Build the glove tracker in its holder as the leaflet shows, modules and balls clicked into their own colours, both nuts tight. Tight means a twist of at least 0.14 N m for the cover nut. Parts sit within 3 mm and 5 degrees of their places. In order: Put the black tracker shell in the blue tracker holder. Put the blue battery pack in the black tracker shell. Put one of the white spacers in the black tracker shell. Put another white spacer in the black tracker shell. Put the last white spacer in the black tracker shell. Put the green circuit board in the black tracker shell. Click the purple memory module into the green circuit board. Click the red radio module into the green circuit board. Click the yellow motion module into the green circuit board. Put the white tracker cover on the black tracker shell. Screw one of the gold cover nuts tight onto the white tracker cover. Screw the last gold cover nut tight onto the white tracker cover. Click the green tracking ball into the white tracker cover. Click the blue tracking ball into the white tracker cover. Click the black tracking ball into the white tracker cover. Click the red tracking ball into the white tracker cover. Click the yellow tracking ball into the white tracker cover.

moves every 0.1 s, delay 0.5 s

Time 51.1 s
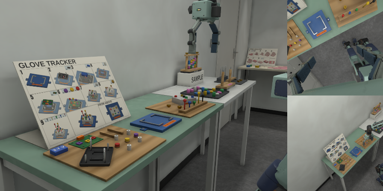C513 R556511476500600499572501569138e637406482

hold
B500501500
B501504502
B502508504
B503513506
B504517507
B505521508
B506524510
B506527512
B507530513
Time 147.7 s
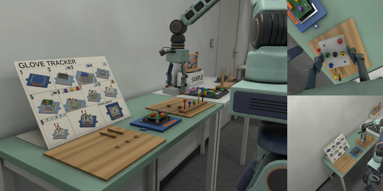C513 R538555530499600500436499577079e600432494

R476502454500492500500e477497493
R479506460499493501500e478500496
R485514472499495501500e479505502
R492521485499497500500e482510507
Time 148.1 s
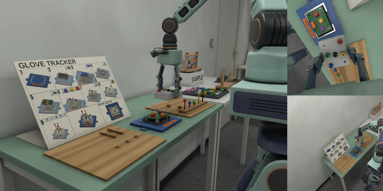C513 R526555508499600500426500567079e592428489

R496519494e488510507
R498512498e494506504
R500505500e498502501
R500502500e499500500
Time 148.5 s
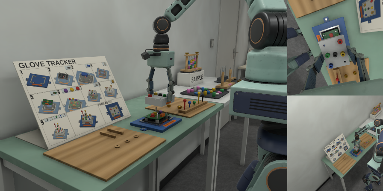C513 R516556487499600499418500558079e581426486

hold
hold
hold
hold
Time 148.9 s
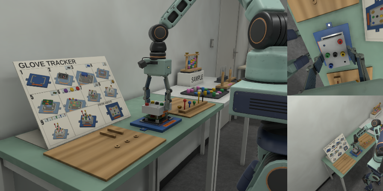C513 R514564483500600498417500556079e575430489

R500501500501500501500
R500502500
R500503500
R500504500
R500505500
R500505500
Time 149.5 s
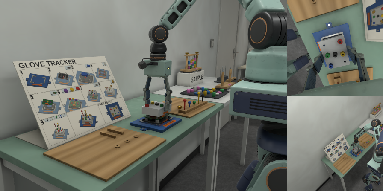C513 R514564483499600499417500556079e575430489

R500505500
R500504500
R500504500
R500504500
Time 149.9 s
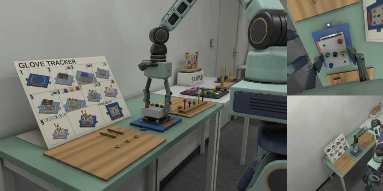C513 R514566483499600499417499556079e574430488

R500505500
R500505500
R500504500
R500503500
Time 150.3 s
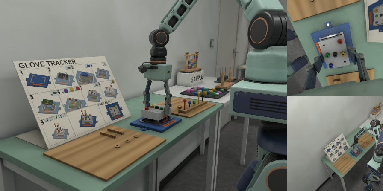C513 R514568483498600499417499556079e573431489

hold
hold
R500501500500500500514
R500501500500500500513
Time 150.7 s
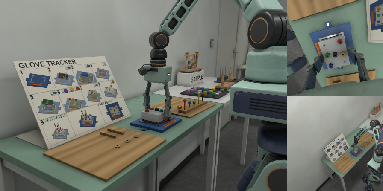C513 R514570483499600499417499556079e571432490

hold
hold
hold
hold
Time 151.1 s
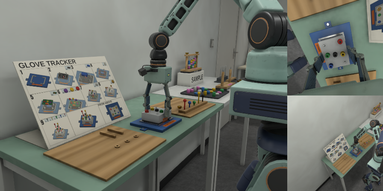C513 R514570483499600499417499556079e571433490

R500497500
R500491500
R501483501
R501474502
R503475509500499500460e520491497
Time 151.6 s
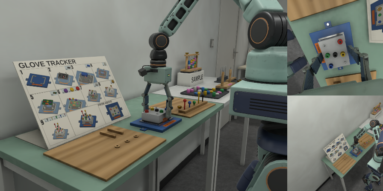C513 R514571483499600499417499556092e571433490

R507485520500497500460
R512495534499496500460
R515499548499495499460
R518500556500494499463
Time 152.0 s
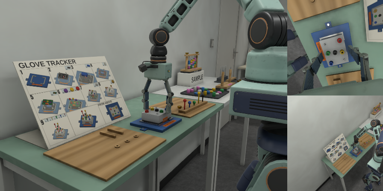C513 R514565483498600499417499556092e573431489

R520501558500493500500
R520502559500493500500e525520519
R520506559500493500500e521524520
R518514555501494500500e514527519
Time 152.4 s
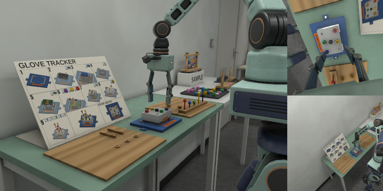C513 R517559494498600499414499552064e582429490

R516524548501495500500
R512526535501496500500
R506519520501497500500
R502509508
